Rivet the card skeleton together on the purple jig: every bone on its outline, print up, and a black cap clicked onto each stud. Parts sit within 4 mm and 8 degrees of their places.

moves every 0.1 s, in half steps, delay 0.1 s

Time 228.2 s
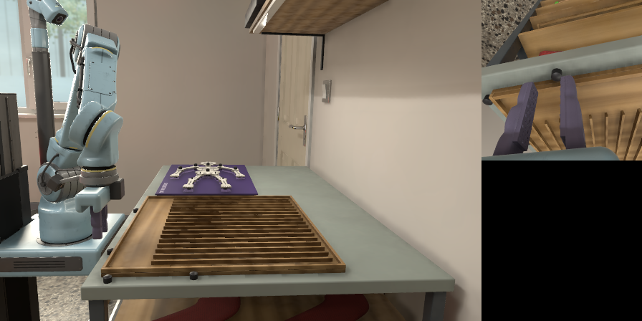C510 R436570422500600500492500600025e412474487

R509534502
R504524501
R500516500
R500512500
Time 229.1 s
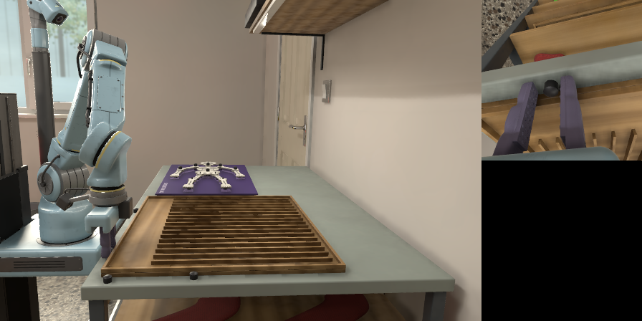C510 R439578422500600500492500600025e417477484

hold
hold
hold
hold
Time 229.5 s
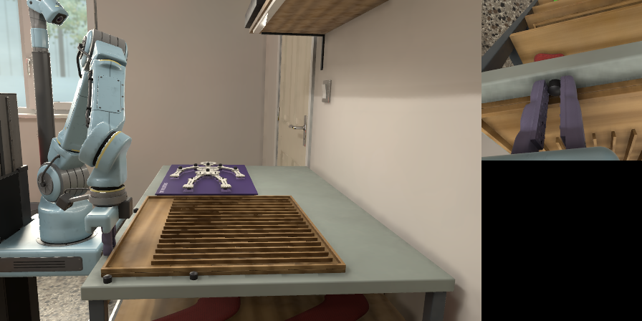C510 R439578422500600500492500600013e417477484

R500492500
R500476500
R500456513
R505442534
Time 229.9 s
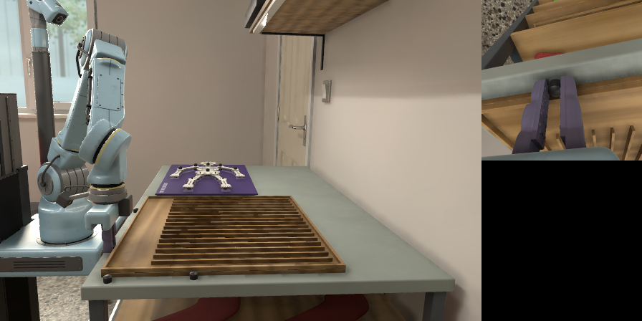C510 R439576422500600500492500600013e416477485

R510440566
R516454601
R521470621
R521484631
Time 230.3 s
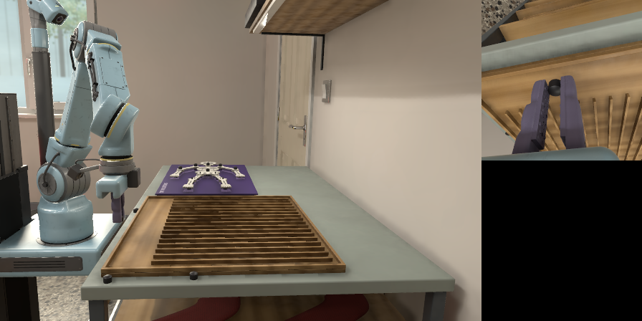C510 R441564436500600500492500600013e406470496

R522494633
R522498633
R522500633
R521500631
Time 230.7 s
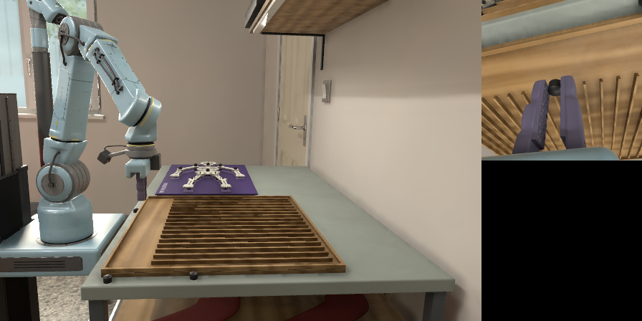C510 R446562464500600499492501600013e393465507

R521500631
R522500630
R523500631
R523500631
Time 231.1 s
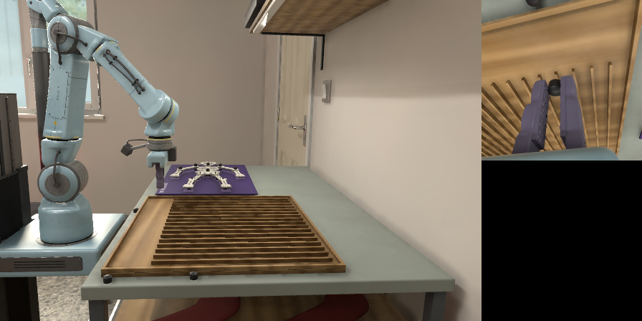C510 R450562493500600499492501600013e386463512

R522500633
R522500633
R523500631
R525500632
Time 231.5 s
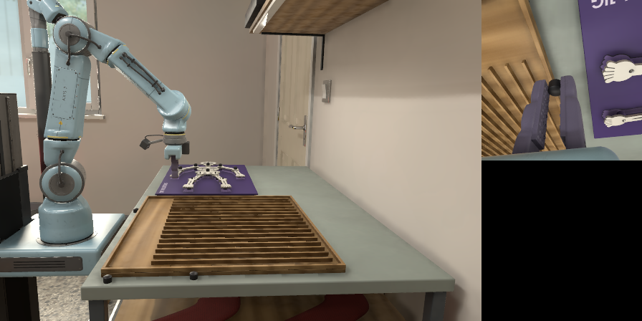C510 R454562522500600499492501600013e387463516

R525500632
R523500631e536514555
R522500633
R522500633
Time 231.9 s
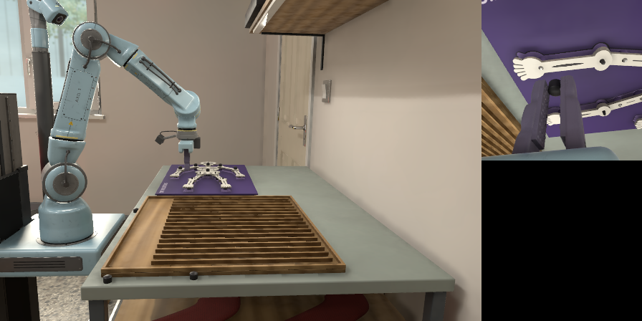C510 R459562550500600500492500600013e395466526

R524504621
R520508606
R515514577
R508522546
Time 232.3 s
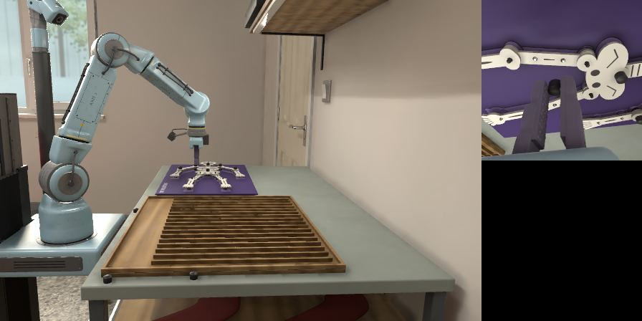C510 R463563577500600500492500600013e403470539

R504522521
hold
hold
hold
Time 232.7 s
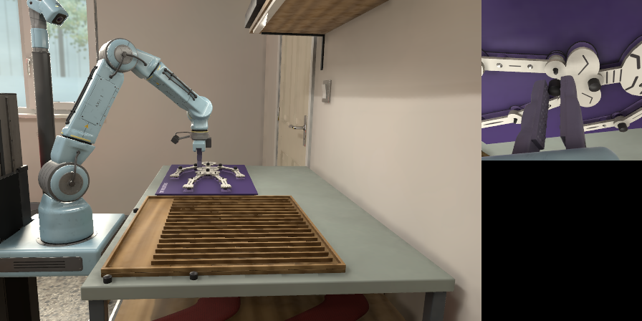C510 R465566583500600500492500600013e406473543

hold
R500510500
R500518500
R500520500
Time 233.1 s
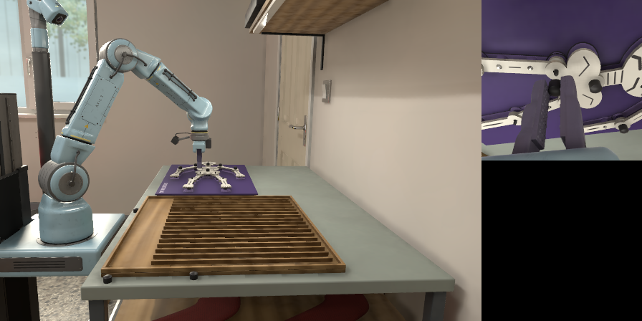C510 R464568583500600500492500600013e406473543

R500516500
R500514500
R500514500
R501518498
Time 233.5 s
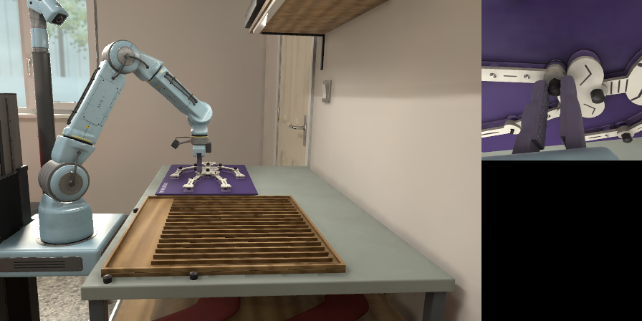C510 R464571583500600500492500600013e408474545

R500520500
R500522500
R500528500
R500528500499500502500
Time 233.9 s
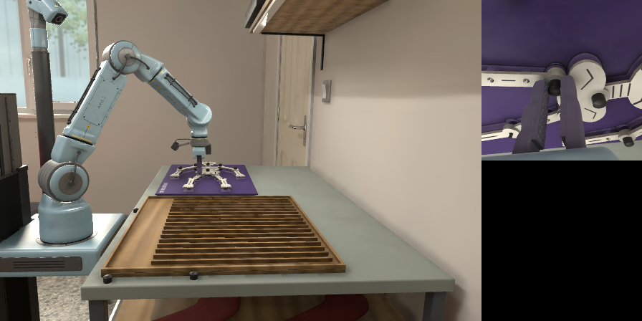C510 R464572583501600500492500600013e408474545

R500524500
R500512497
R498500499
R500498500
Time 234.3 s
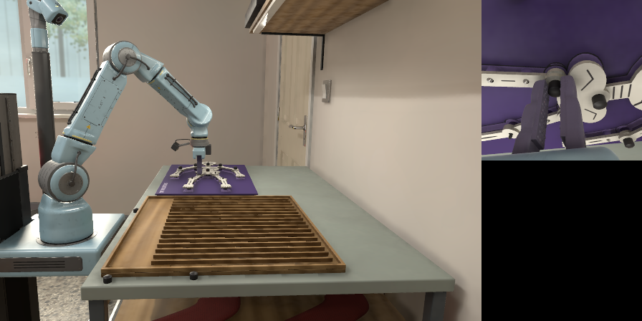C510 R465573583500600500492500600013e408475545

R500498500
hold
hold
R500498500500500500515
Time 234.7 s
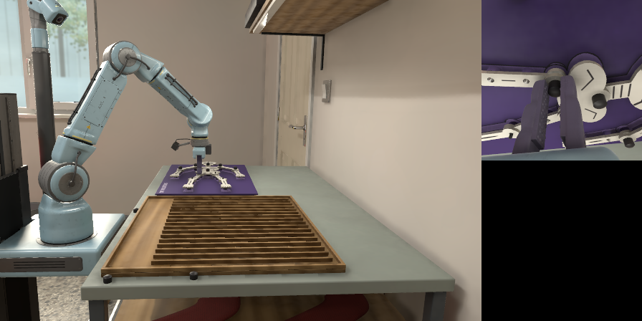C510 R464572583500600500492500600013e408475545

hold
hold
hold
hold
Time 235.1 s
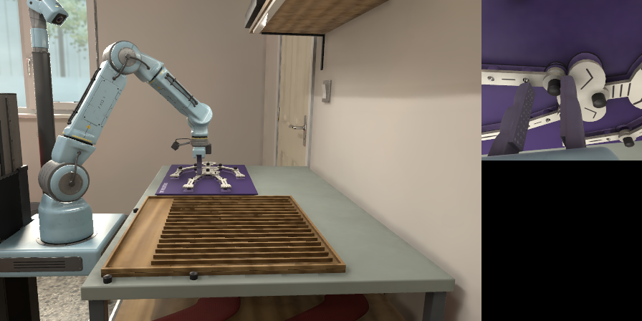C510 R464572583500600500492500600028e408474545

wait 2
R500498503
R499488504
R499474504
R498464483500504500500
R496460452500510500500
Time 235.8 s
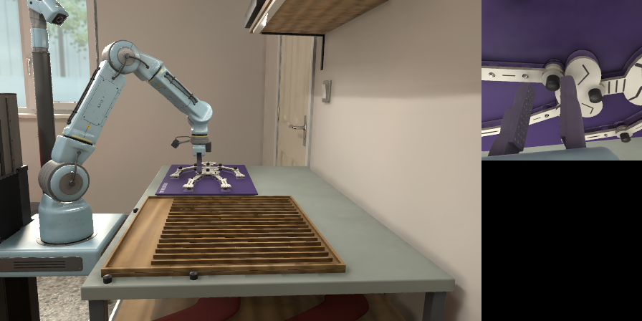C510 R464569584500600500492500600028e407474545

R493466417500516500500
R490480387500524500500
R491492370500528500500
R489498366500530500500
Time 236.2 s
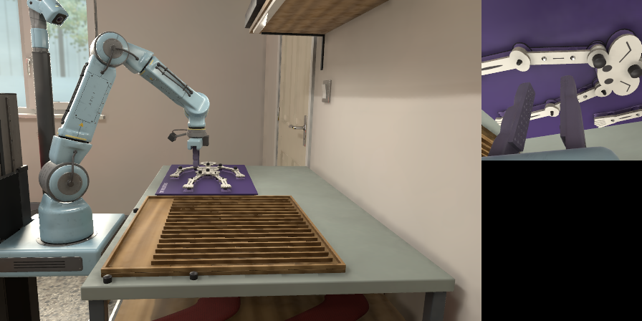C510 R463563567500600500504500600028e401469535

R489500369500532500500
R489500366500532500500
R489500366499532502500
R489500366499534502500
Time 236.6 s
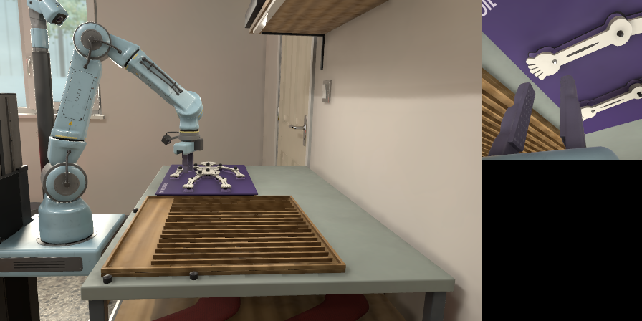C510 R461562538500600500527500596028e394465523

R489500366500536500500
R489500366500536500500
R489500366499536502500
R491502367499536502500
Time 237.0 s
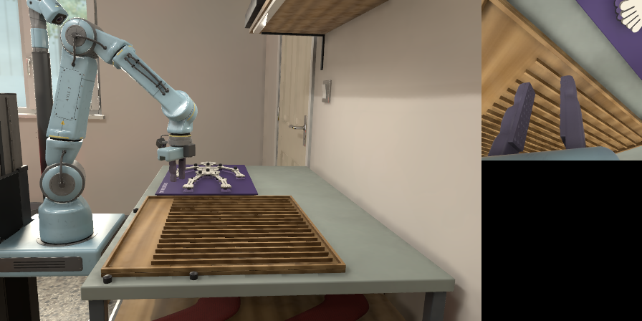C510 R459562509500600501551499586028e392464516

R491500367498538499500
R491500367498536499500
R490500364500536500500
R492500366499536502500
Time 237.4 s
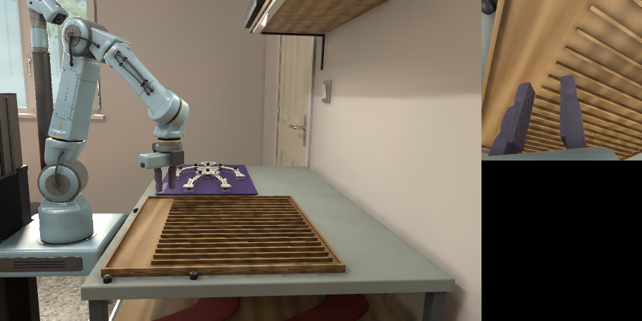C510 R457562480500600500572500569028e396465511

R490500364497536500500e562520472
R491500367498536499500
R491500367500534500500
R489500366500532500500
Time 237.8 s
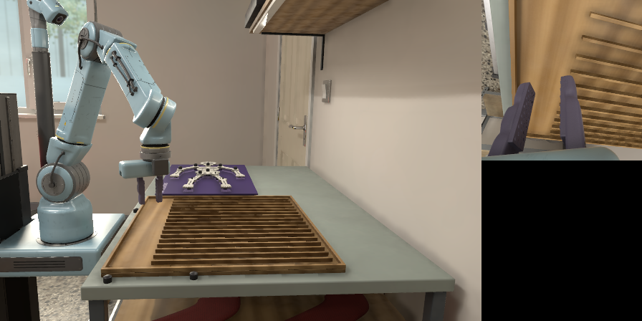C510 R455562451500600500588500547028e409469505

R491500367500532500500
R489500366498532499500
R489502369498530499500
R491504377500526500500
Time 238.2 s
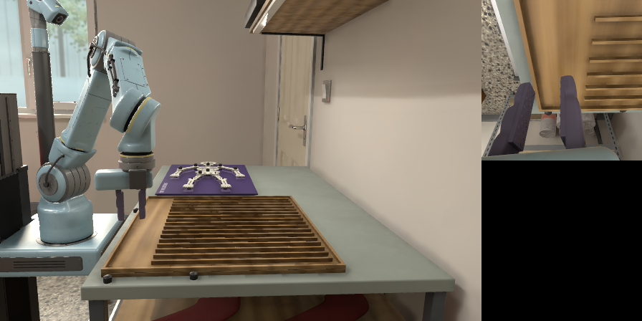C510 R452562422500600500597500525028e421478490

R494512400500520500500
R495522434498512499500
R497522465497506500500
R500512487
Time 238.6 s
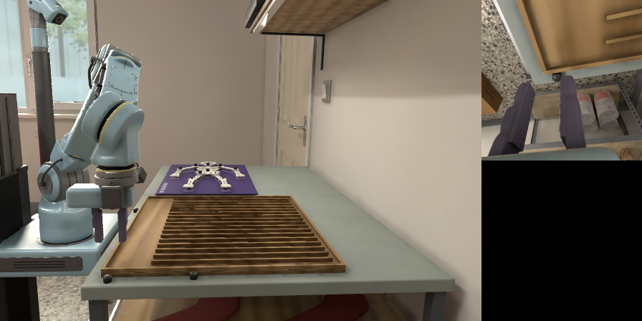C510 R451565400500600500600500510028e427488474

hold
hold
hold
R500516487500502500497
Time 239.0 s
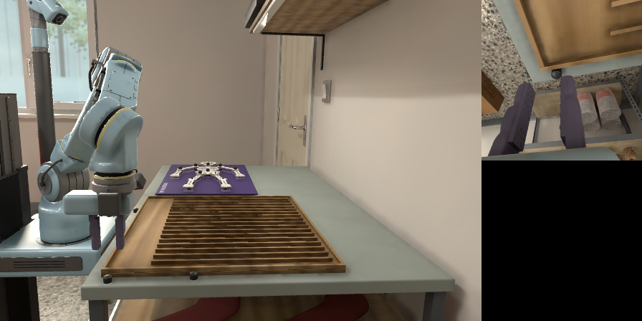C510 R451566398500600500600500509028e428489473

R501532476500502500497
R501542473
R502540481
R500534487
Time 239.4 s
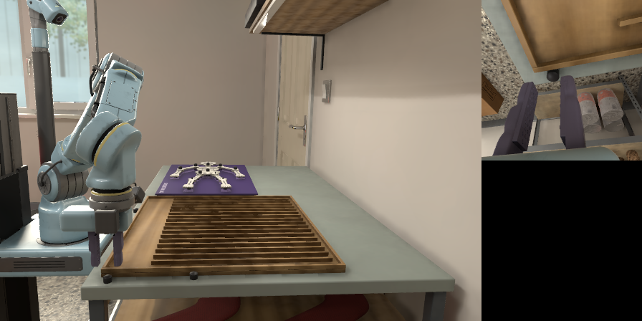C510 R451573394499600500600501508025e430493469

R501526496
R500516500
R500512500
hold
